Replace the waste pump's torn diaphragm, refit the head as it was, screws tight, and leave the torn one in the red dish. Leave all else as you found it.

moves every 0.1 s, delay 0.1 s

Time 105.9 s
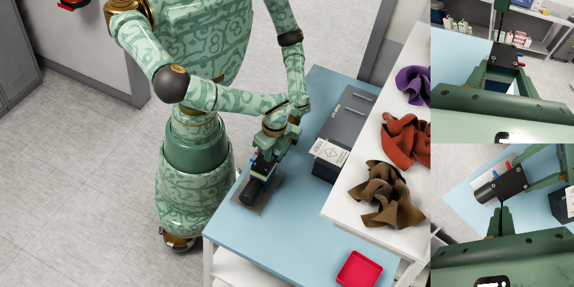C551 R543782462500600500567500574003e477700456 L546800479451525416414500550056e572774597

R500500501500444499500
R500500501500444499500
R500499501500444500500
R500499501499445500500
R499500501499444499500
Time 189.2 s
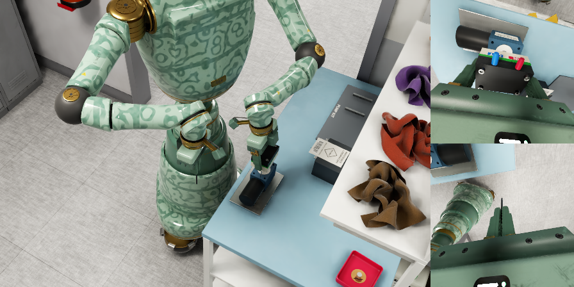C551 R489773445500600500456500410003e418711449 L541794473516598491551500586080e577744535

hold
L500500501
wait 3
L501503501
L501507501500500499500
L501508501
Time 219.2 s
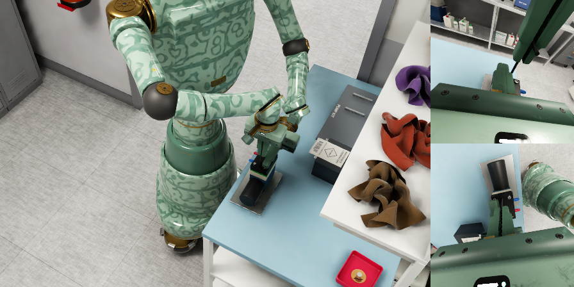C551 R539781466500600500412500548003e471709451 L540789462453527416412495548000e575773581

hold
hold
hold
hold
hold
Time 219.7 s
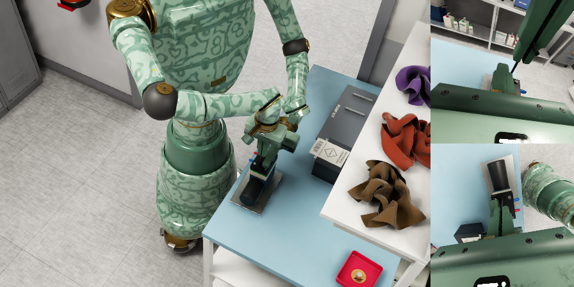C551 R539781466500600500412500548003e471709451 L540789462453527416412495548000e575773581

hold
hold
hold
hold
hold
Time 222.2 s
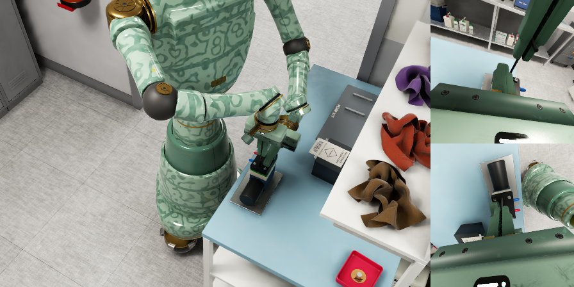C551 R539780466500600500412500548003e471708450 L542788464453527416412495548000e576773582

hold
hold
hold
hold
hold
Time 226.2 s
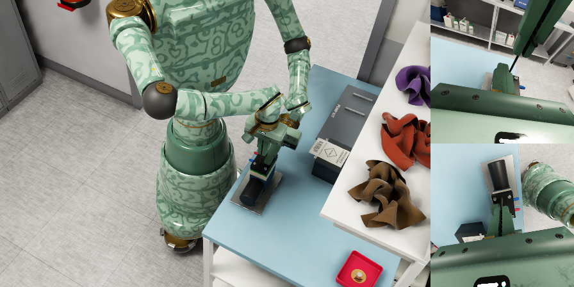C551 R539779466500600500412500548003e471708450 L542788465453527416412495548000e576772583

hold
hold
hold
hold
hold
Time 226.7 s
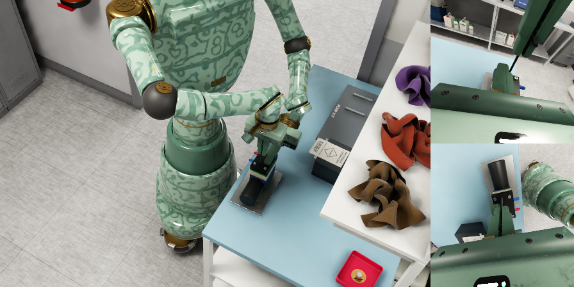C551 R539779466500600500412500548003e471708450 L542788465453527416412495548000e576772583

hold
hold
hold
hold
hold
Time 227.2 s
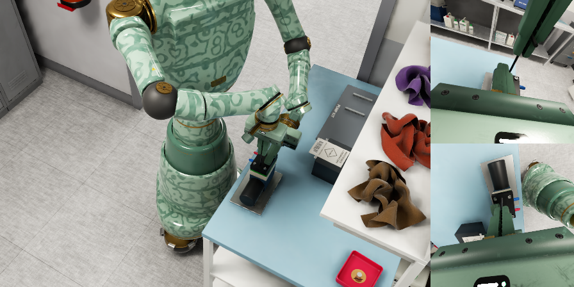C551 R539779466500600500412500548003e471708450 L542788465453527416412495548000e576772583

hold
hold
hold
hold
hold
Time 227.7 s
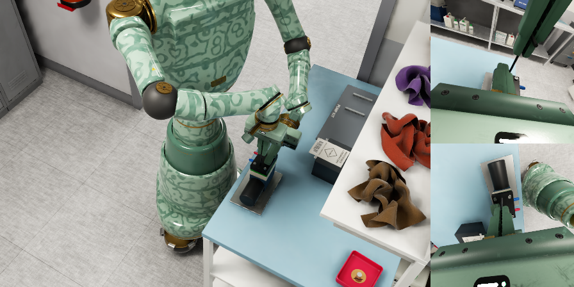C551 R539779466500600500412500548003e471708450 L542788465453527416412495548000e576772583

hold
hold
hold
hold
hold
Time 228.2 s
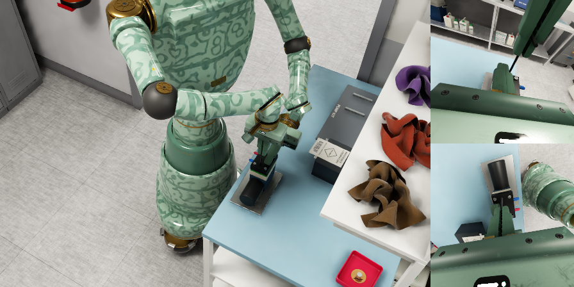C551 R539779466500600500412500548003e471708450 L542788465453527416412495548000e576772583

hold
hold
hold
hold
hold
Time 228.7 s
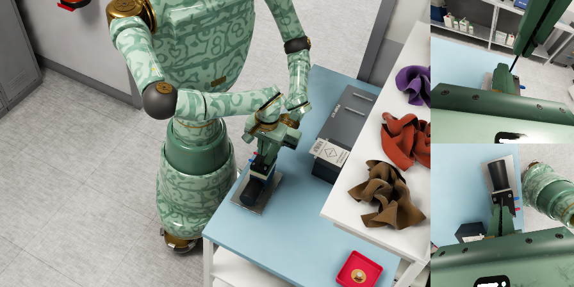C551 R539779466500600500412500548003e471708450 L542788465453527416412495548000e576772583

hold
hold
hold
hold
hold
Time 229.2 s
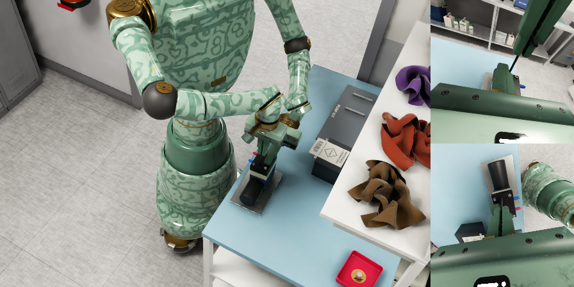C551 R539779466500600500412500548003e471708450 L542788465453527416412495548000e576772583

hold
hold
hold
hold
hold
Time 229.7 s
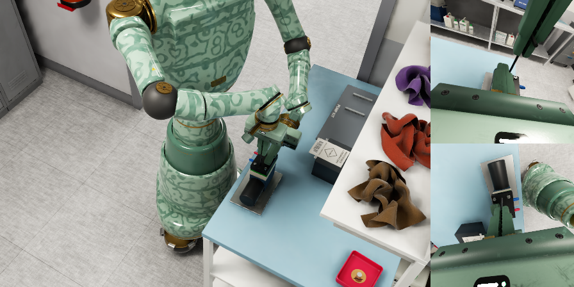C551 R539779466500600500412500548003e471708450 L542788465453527416412495548000e576772583

hold
hold
hold
hold
hold
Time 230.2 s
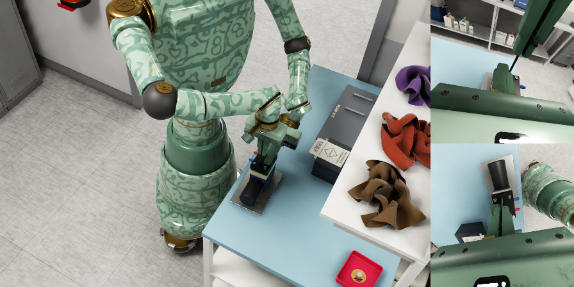C551 R539779466500600500412500548003e471708450 L542788465453527416412495548000e576772583

hold
hold
hold
hold
hold
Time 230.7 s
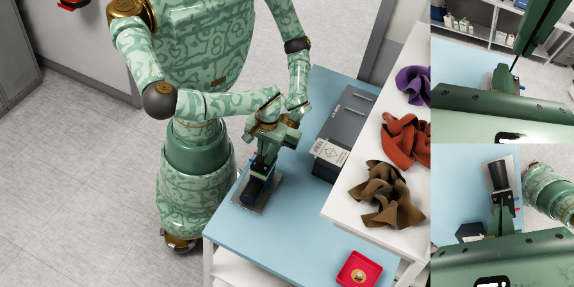C551 R539779466500600500412500548003e471708450 L542788465453527416412495548000e576772583

L503498509499500500500
L507497520498500500540
L511497531496500500540
L513499538495500500540
L510510537495500500540
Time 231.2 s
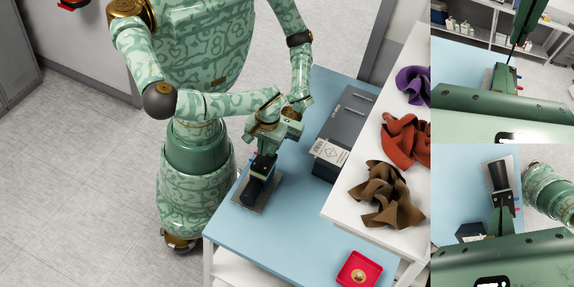C551 R539779466500600500412500548003e471708450 L546788474453524415412497548000e579772591

L505522531495500501540
L501525521496499501540
L498520512497500500536
L498512506498500500500
hold
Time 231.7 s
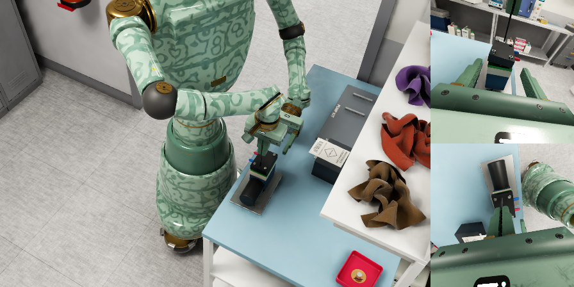C551 R539779466500600500412500548003e471708450 L548798487453518413412500547075e574773605

hold
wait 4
L500500500
hold
hold
L497502491
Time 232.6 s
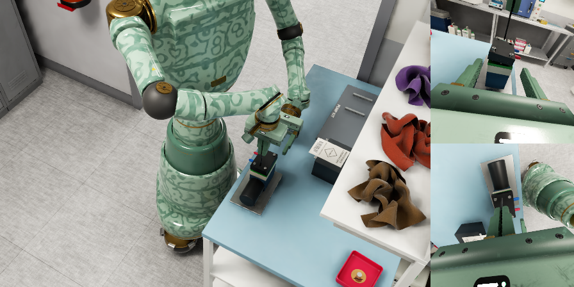C551 R539779466500600500412500548003e471708450 L548798487454517413412500547075e572773606

L493504483
L492505482
L493504485
L496502492
hold
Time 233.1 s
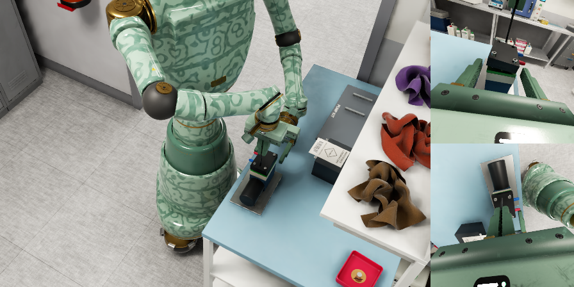C551 R539779466500600500412500548003e471708450 L545800479453517413412500547075e570775599

hold
L500499500500500500477
hold
hold
hold
L500501500500500500500
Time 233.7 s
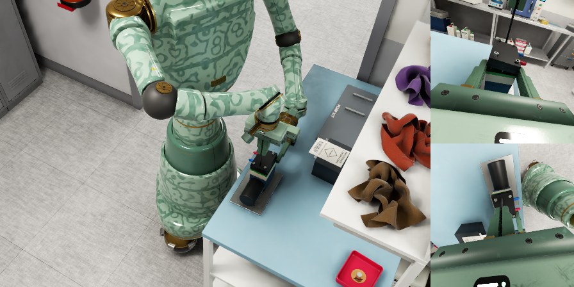C551 R539779466500600500412500548003e471708450 L545800479453517413412500547057e570775598

hold
hold
hold
L501501500500500500504
hold
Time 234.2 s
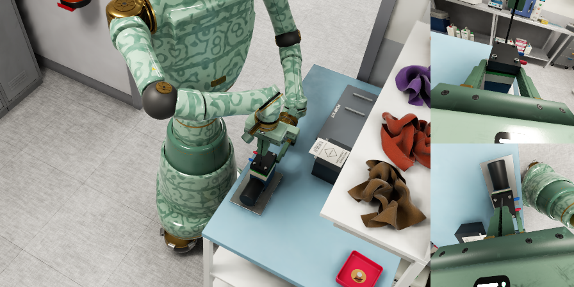C551 R539779466500600500412500548003e471708450 L545800479453517413412501548058e570775598

hold
hold
hold
hold
hold
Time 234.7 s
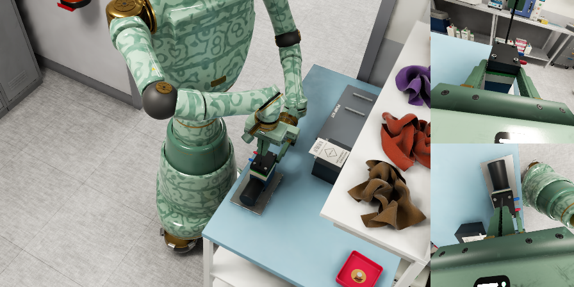C551 R539779466500600500412500548003e471708450 L545800479453517413412501548057e570776598

hold
hold
hold
hold
hold
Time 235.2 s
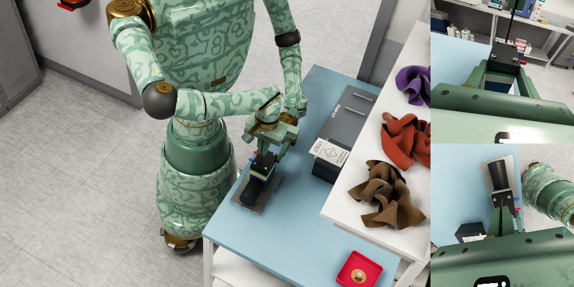C551 R539779466500600500412500548003e471708450 L545800479453517413412501548057e570776598

hold
hold
hold
hold
hold
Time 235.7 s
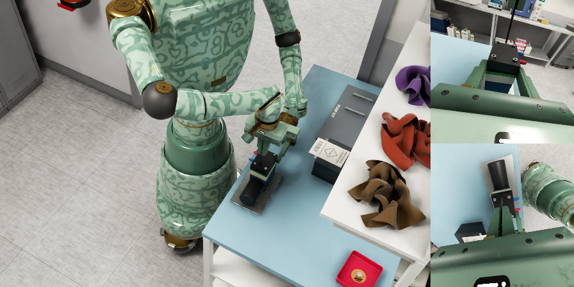C551 R539779466500600500412500548003e471708450 L545800479453517413412501548057e570776598

hold
hold
hold
hold
hold
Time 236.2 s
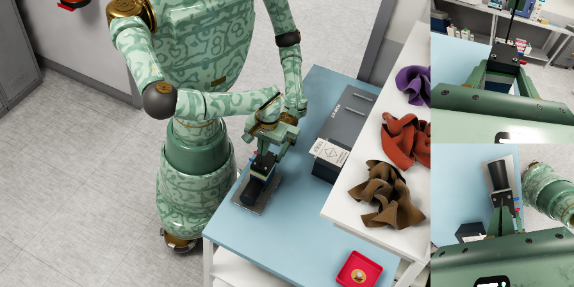C551 R539779466500600500412500548003e471708450 L545800479453517413412501548056e570776598

hold
hold
hold
hold
R500500500
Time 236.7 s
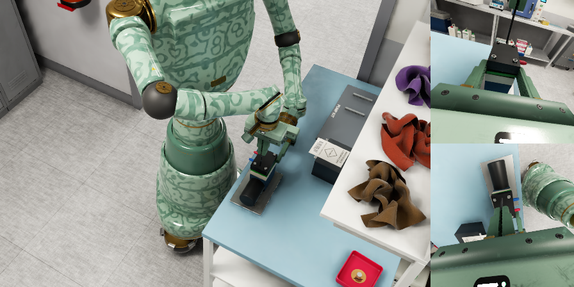C551 R539779466500600500412500548003e471708450 L545800479454517413411500546057e569776598

hold
hold
hold
hold
hold
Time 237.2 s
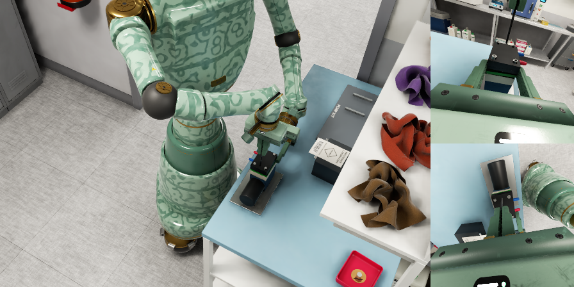C551 R539779466500600500412500548003e471708450 L545800479454517413412500547057e570776598

hold
hold
hold
hold
hold
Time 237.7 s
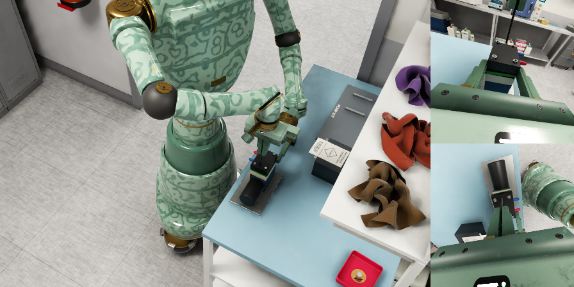C551 R539779466500600500412500548003e471708450 L545800479453517413412500547057e570776598

hold
hold
hold
hold
hold
